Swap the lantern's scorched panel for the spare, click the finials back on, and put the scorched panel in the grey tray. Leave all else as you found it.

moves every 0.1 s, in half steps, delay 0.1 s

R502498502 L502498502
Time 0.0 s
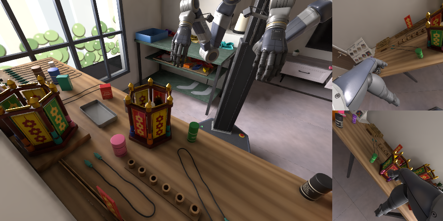C540 R525573431500600500473500404096t515488623i521606624m504606625r487607622l472604602e569581483 L589562384500600500527500596096t515512623i521394624m504394625r487393622l472396602e632563454

hold
Li501500500r500511501l500502501
Li502500500m501500500r500542494l502524507
Li502500500m502500500r502563467l506554496
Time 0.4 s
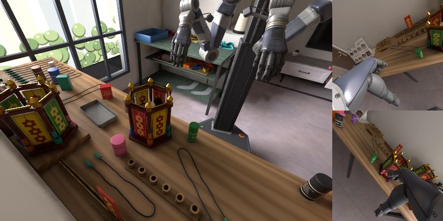C540 R525573431501600500473500404096t515488623i521606624m504606625r487607622l472604602e569580483 L589561384501600500527500596096t515512623i522395624m504394625r487402622l472398604e632563454

Lr503549448l507560468
Lr502521458l505536455
Ll501510466
Ll500499485
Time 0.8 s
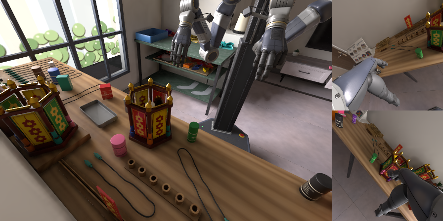C540 R525573431501600500473500404096t515488623i521606624m504606625r487607622l472604602e569580483 L589561384500600500527500596096t515512623i523394624m506394625r490461572l479462569e632563454

Lr500500498
Lr500500498l500499497
Ri501500500r500489501l500498501 Lr500500498
Ri502500500m501500500r500458494l502476507 Lr500500498
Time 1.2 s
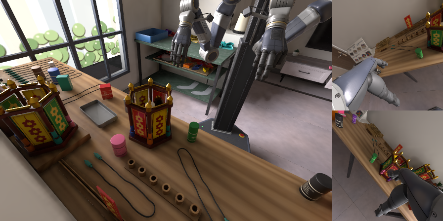C540 R525573431501600500473500404096t515488623i521606624m504606625r487606622l472604602e569580483 L589561384500600500527500596096t515512623i523394624m506394625r490461568l478461560e632563454

Rm502500500r502437467l506446496
Rm502500500r503451448l507440468 Lr500499499l501500500
Ri501500500l505464455 Lr500499499
Rl501490466
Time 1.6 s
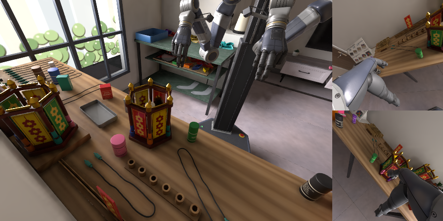C540 R525573431501600500473500404096t515488623i523606624m506606625r490540579l478540585e569580483 L589561384500600500527500596096t515512623i523394624m506394625r490460567l479461559e632563454

Rl500501485
Rr500501495
Rl500501497 B500498499
B500491497
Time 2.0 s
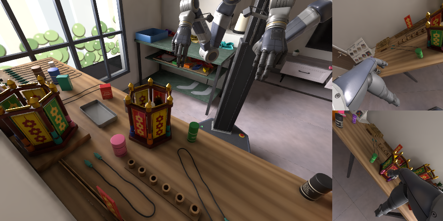C540 R525573431501600500473500404096t515488623i524605624m506606625r490540568l479539561e569580483 L589561384500600500527500596096t515512623i523394624m506394625r490460566l479461559e632563454

L502500502 B499482494
B499472491
B499464488
B499457485
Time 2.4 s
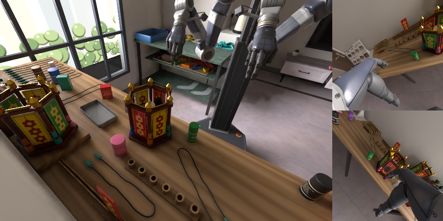C540 R516573436500600500471500404096t515488623i524605624m506606625r490540566l478539559e562580486 L580561387500600500529500596096t515512623i523394624m506394625r490460566l479461559e625563456

B498452483
B498447482
B497443481
L502498502 B497441479
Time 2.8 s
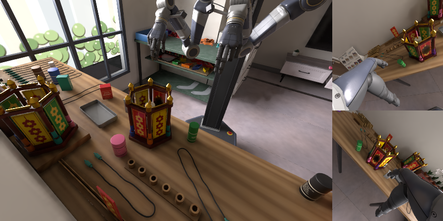C540 R492573449500600500466501406096t515488623i524605624m506606625r490540566l478539559e543580496 L553562398500600500534500594096t515512623i523394624m506394625r490460566l479461559e604563463

B497440479
B498440479
B498442480
B498445481
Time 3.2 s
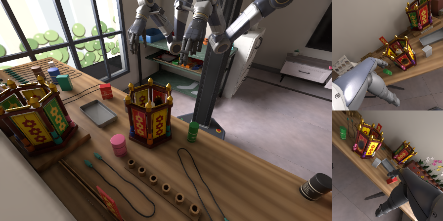C540 R465573468501600500460500408096t515488623i524605624m506606625r490540566l478539559e519580511 L523561412501600500540500592096t515512623i523394624m506394625r490460566l479461559e578563474

B498450483
B498455485
B498462487
B499470490
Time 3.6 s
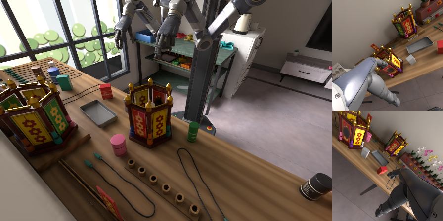C540 R445573483501600500455500410096t515488623i524605624m506606625r490540566l478539559e500580524 L500562424501600500545500589096t515512623i523394624m506394625r490460566l479461559e557563484

R506498498 B500479492
B500487495
hold
hold
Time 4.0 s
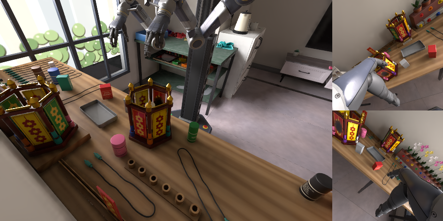C540 R437573489501600500454501411096t515488623i524605624m506606625r490540566l478539559e491581530 L490562430501600500546500589096t515512623i523394624m506394625r490460566l479461559e547563489

hold
hold
hold
hold
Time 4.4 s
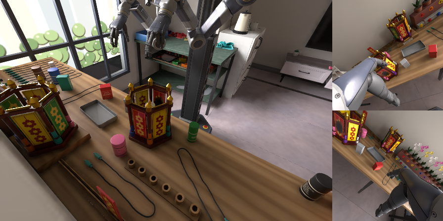C540 R438573489500600500454500411096t515488623i524605624m506606625r490540566l478539559e491580530 L492561429500600500546500589096t515512623i523394624m506394625r490460566l479461559e547563489

hold
hold
hold
hold
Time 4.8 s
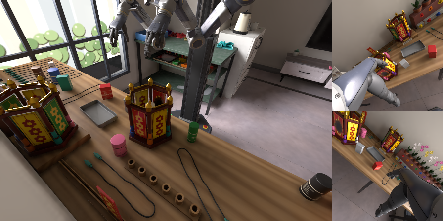C540 R437573489501600500454500411096t515488623i524605624m506606625r490540566l478539559e491580530 L491561429500600500546500589096t515512623i523394624m506394625r490460566l479461559e547563489

L500496500
L498492496500500502500
L496488490500500506500e495500486
L497482484500500508500e495502478
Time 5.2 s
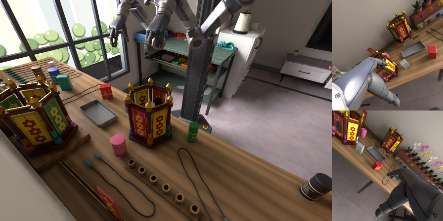C540 R437573489501600500454500411096t515488623i524605624m506606625r490540566l478539559e491580530 L490560429499600500547500589096t515512623i523394624m506394625r490460566l479461559e546562489

L495476478498498510500e491500474
L493470474497498512500e489498470
L491466470497500514500e490496462
L492460464497500516500e490496454
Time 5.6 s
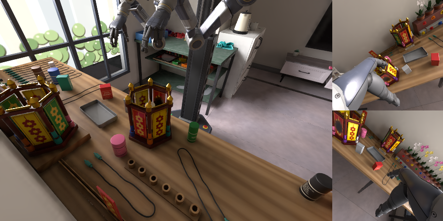C540 R438573489501600500454500411096t515488623i524605624m506606625r490540566l478539559e491581531 L488555423492600499546505589096t515512623i523394624m506394625r490460566l479461559e544562483

L494456460495500516500e490496448
L496452456493500516500e492496444
L498450454493500516500e497494438
L500450452493500516500e501494432
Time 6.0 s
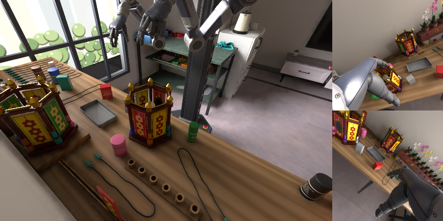C540 R438573489501600500454500411096t515488623i524605624m506606625r490540566l478539559e491581530 L485545414480598495545514588096t515512623i523394624m506394625r490460566l479461559e542561472

L506450450491500516500e505494426
L510450448489502514500e511494422
L514452449489502512500e519492421
L520458449490502510500e527492421
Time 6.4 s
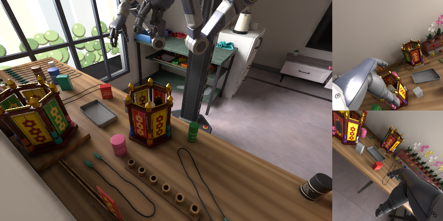C540 R437573489501600500454500411096t515488623i524605624m506606625r490540566l478539559e491581530 L486535402471595489543524587096t515512623i523394624m506394625r490460566l479461559e543560456

L526464451490504506500e535492419
L530470453492504504500e541490420
L532478455492502502500e549490424
L536488457492502498500e557490428
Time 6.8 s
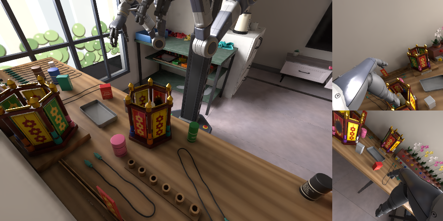C540 R438573489501600500454500411096t515488623i524605624m506606625r490540566l478539559e491580530 L490527391467593483544531584096t515512623i523394624m506394625r490460566l479461559e550558439

L542496458494502494500e563490431
L548506460496502492500e569488437
L550516464500502490500e574488445
L553522466503500488500e578488453
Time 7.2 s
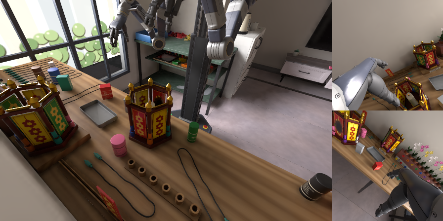C540 R438573489501600500454500411096t515488623i524605624m506606625r490540566l478539559e491581530 L499528382472594480547532582096t515512623i523394624m506394625r490460566l479461559e563555424

L557528468503498488500e578488459
L559534472505498486500e579490467
L559538476509498486500e577488473
L561540481511498486500e575486479
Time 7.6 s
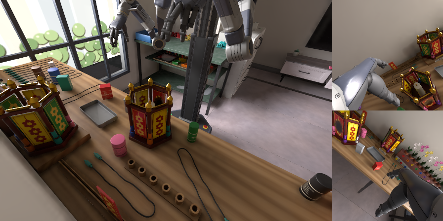C540 R438573489501600500454500411096t515488623i524605624m506606625r490540566l478539559e491581530 L511535375482597482549525583096t515512623i523394624m506394625r490460566l479461559e580553415

L561542483511496486500e571488487
L559540486511496486500e564490493
L556538492512496489500e558490494
L552536496512496491500e554490498
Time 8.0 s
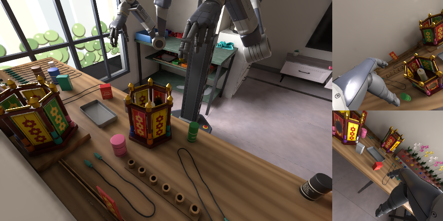C540 R438573489501600500454500411096t515488623i524605624m506606625r490540566l478539559e491580530 L524544372492599490549513586096t515512623i523394624m506394625r490460566l479461559e596551411

L546532498510496490500e546492500
L540526498508496492500e538492502
L532522499508496494500e532494503
L526516501506498496500e524494503
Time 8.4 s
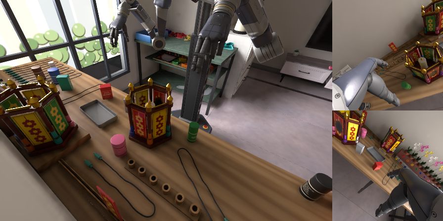C540 R438573489501600500454500411096t515488623i524605624m506606625r490540566l478539559e491581530 L534551371498600497547503588096t515512623i523394624m506394625r490460566l479461559e606549411

L518512503504498496500e516498503
L510504502e506498500
L504500502
hold
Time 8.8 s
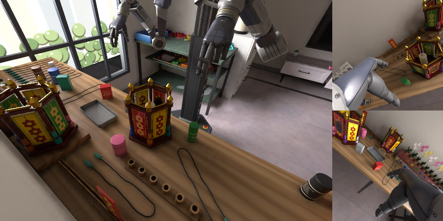C540 R438573489500600500454500411096t515488623i524605624m506606625r490540566l478539559e491580530 L537554371500600500546500589096t515512623i523394624m506394625r490460566l479461559e610548412

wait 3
L502498502
L502498504
hold
hold
R515500481496498500500t500502501i500497501m500498500 L478514509500496500500t500498501i500503501m500502500
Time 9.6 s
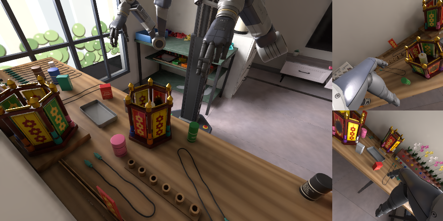C540 R438573489501600500454500411096t515488623i524605624m506606625r490540566l478539559e491580530 L537553372500600500546500589096t515512623i523394624m506394625r490460566l479461559e610548412

R530500455492494500500t500505501i500492501m500495500 L453530520500492500500t500490501i500513501m500510500
R541498434488492499500t500504501m500495500 L431544527500490500500t500489501i500514501m500512500
R549498420486492497500t500507501i500495500m500495500 L417552532500486500500t500487501i501511500m500512500
R556500414486492497500t500506500i500496500m500495500 L410556536500486500500t500488500i501510500m500512500e436510499
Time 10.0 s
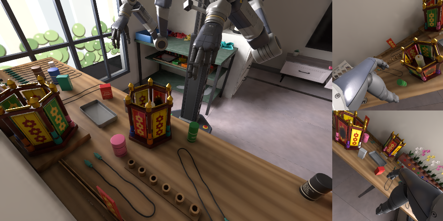C540 R443573480501600495457496410093t515492624i524598626m506602625r490540566l478539559e495581527 L528559375500600500541500591084t515503624i523407626m506403625r490460566l479461559e604550412

R556500412484490499500t500505500i500495500m500495500 L414554534500486500500t500488500i500511500m500512500e438506501
R556498412484490499500t500504500i500495500m500495500 L433544527498488502500t500489500i500511500m500512500e448504504
R556498412484490497500t500505500i500496500m500495500 L453532522498492502500t500489500i500510500m500512500
R556500414484490497500t500505500i500495500m500495500 L475516513t500491500i500505500m500505500
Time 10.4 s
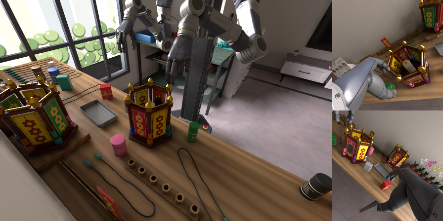C540 R455573460503599485463487408080t515499624i524592625m506596625r490540566l478539559e502581524 L510571382500600500532500595055t515489625i524420626m506418625r490460566l479461559e591552412

R556500414484490499500t500505500i500495500m500495500 Lt500498500i500504500m500505500
R556498412484490499500t500505500i500495500m500495500 Lt500497500
R556498412482490499500t500505500i500495500m500495500 Lt500489498i499508499m500507499r500500499l500500499
R556500412482490497500t500505500i500495500m500495500 Lt500498500i500501500m500501500l500501500
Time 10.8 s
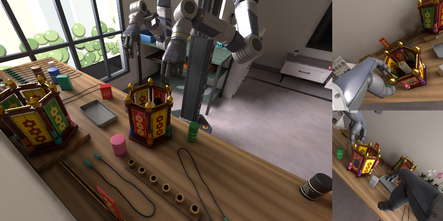C540 R467573440506596474470477407068t515505624i524586625m506589625r490540566l478539559e501581525 L507573383500600500530500595041t515482625i524426626m506426625r490460566l479461559e588552413

R554500412484490497500t500504500i500495500m500495500 Li500498500l500500501
R552500412484490499500t500504500i500495500m500495500 Ll500500501
R554500410484490499500t500504500i500495500m500495500
R554500410484492497500t500504500i500495500m500495500
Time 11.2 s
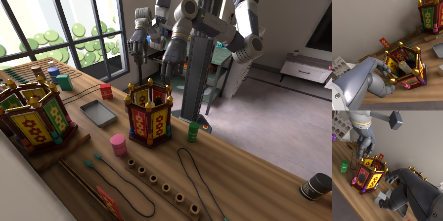C540 R478573420509593464477467408056t515510624i524580625m506583625r490540566l478539559e489581524 L507573383500600500530500595037t515479625i524427626m506427625r490460566l479461560e588552413

R554498412482492497500t500504500i500495500m500495500
R554498412482490497500t500504500i500495500m500495500
R550500416484490499500t500504500i500495500m500495500
R539506434488494499500t500504500i500495500m500495500
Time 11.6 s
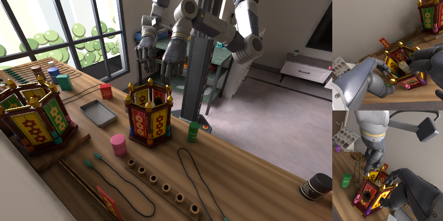C540 R491573400514588455483457411045t515515624i523573625m506576625r490540566l478539559e476577514 L507573383500600500530500595038t515480625i524426626m506427625r490460566l479461560e588552413

R524512457490496500500t500504500i500495500m500495500
R509508478t500504500i500495500m500495500
Rt500505500i500495500m500495500
R498498502t500505500i500495500m500495500
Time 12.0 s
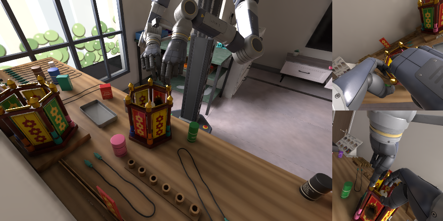C540 R497575389516585450487451414033t515520624i524567626m506570625r490540566l478539559e473575507 L507573383500600500530500595038t515480625i524426626m506427625r490460566l479461560e588552413

Rt500505500i500494500m500495500
Rt500505500i500494500m501495500
Rt499505500i500494500m501495500
Rt499505500i500494500m500495500
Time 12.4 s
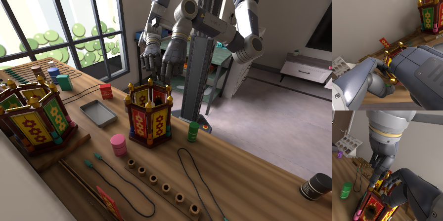C540 R497575389516585449487451414021t516526625i524560626m506564625r490540566l478539559e473575507 L507573383500600500530500595038t515480625i524426626m506427625r490460566l479461560e588552413

Rt500505500i500494500m500495500
Rt500505500i500494500m500495500
Rt500505500m500495500
Rt500505500m500494500
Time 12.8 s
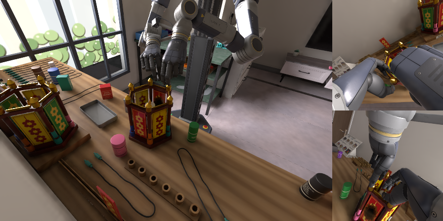C540 R496575389516585449486451414008t515532625i524553626m507557626r490540566l478539559e473575507 L507573383500600500530500595038t515480625i524426626m506427625r490460566l479461560e588552413

Rt500506500m500495500
Rt500506500
Rt500506500
R502498504t501507497i499497498m499496498
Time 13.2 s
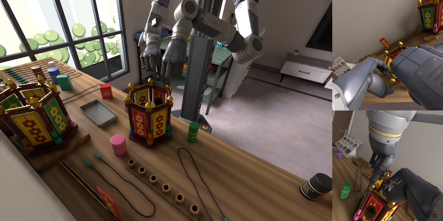C540 R496575389516585449486451414000t515539625i524550626m507551626r490540566l478539559e473575507 L507573383500600500530500595038t515480625i524426626m506427625r490460566l479461560e588552413

Rt502519492i497491496m499491495r500500498l501500498
Rt504529485i496486493m498486491r500500497
Rt503525488i497487494m499488493r500500497l501501497
Rt502515493i498492496m498493496r500500497
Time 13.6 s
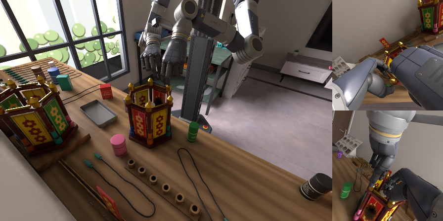C540 R497575389516585449486451414000t515544623i523550625m507549624r490540564l479539558e474575508 L507573383500600500530500595038t515480625i524426626m506427625r490460566l479461560e588552413

Rt501505498i498497499m499498499r500500497l501500498
R500508500t500497501i498501501m501502501r500500497l500500498 L502512500t500493500i500505500m500505500
R500526494t500497500r500500497l500500498 L502538494500498500500
R502536494r500501498l500501498 L500548494t500494500i500506500m500505500
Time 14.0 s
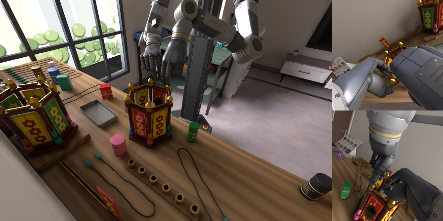C540 R497576389516585449486451414000t516545623i525551626m505549624r490540561l479540555e474575508 L507574383500600500530500595035t515478625i524428626m506428625r490460566l479461560e588553413

R502530498i499499499l500501499 L500534498t500495500i500506500m500505500
R502522500r499501500l500500501 L502514500t500495500i500506500m500505500
R500522502t500504499i499497499m499499500r499501501 L502508504t500500499i500506500m500504501
R500526500t501513494i498492496m499494496 Li500506500m500504501
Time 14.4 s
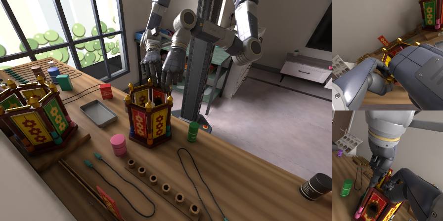C540 R497581388516584449487450414000t516544622i524550626m506549624r490541559l479541554e476576509 L507580382500600499529501596021t515472625i524436626m506435625r490460566l479461560e589556416

R500528498t502520489i497488494m499489493r500501499l500500499 Lt500501500i500506500m500504501
R500526496t502515493i495485494m500488494r500501498l500501498 Lm500504500
R502520500504500498500t500510496i494487495m498490496r500501497e496500500 Lt500501500m500504500
R504520502t498505498i494490496m497493497e496500500 Li500502500
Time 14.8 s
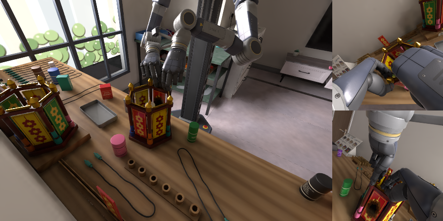C540 R496583388516584448486449415000t518550619i528550625m508549624r490542559l478541553e476576510 L507581381500600499529501596017t515473625i524443626m506440625r490460566l479461560e589556416

Rt499500500i495493497m499496498r500501500e500502500 Lt500493499i500503499m501500500
Rt500496502i497496498m503499499r500500502l501499501 Lt501483496i499508497m500502499r500500498l500500498
Rr500499503l501499502 Lt502475492i497511495m500507497r500500497l501500497
Ri497495498m501497499r500499503l501499503 L500502504t502475491i497512495m499509496r500500497
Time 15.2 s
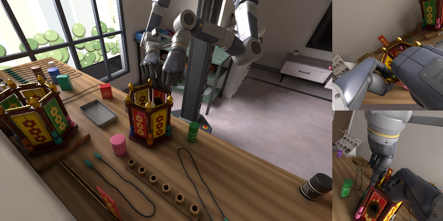C540 R496583387517583448486449415000t516550620i526549625m505548624r490542558l478541553e476577510 L507581381500600499529501596012t515470624i524445625m506443623r490460565l478461559e589556416

Rt500497502r500499502 L500496502i497513495m499510496r500500497l501499497
L500492502r500500497
L500488502r500500497l500500498
Rr500500501 L500484502r500500497l500500498
